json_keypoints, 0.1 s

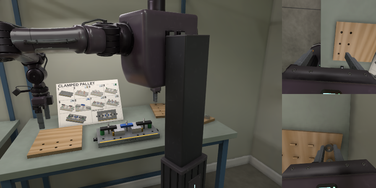R 559 -450 64, 0 0 -100, 92 -38 0, 27. L 347 410 194, 0 0 -100, 91 -40 0, 102. Base. Camera -537 547 525, 76 -59 -27, -62 -79 -2
{"right": {"points": [558.4, -450.0, 184.1, 537.4, -441.1, 64.0, 580.4, -458.8, 64.2]}, "left": {"points": [347.1, 409.3, 314.3, 402.5, 384.9, 194.1, 291.2, 434.2, 194.4]}, "base": [0.0, 0.0, 0.000]}

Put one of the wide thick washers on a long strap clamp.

{"right": {"points": [542.4, -412.8, 198.1, 533.1, -408.8, 78.1, 551.6, -416.4, 78.1]}, "left": {"points": [346.5, 409.1, 314.5, 401.9, 384.8, 194.4, 290.6, 434.1, 194.7]}}
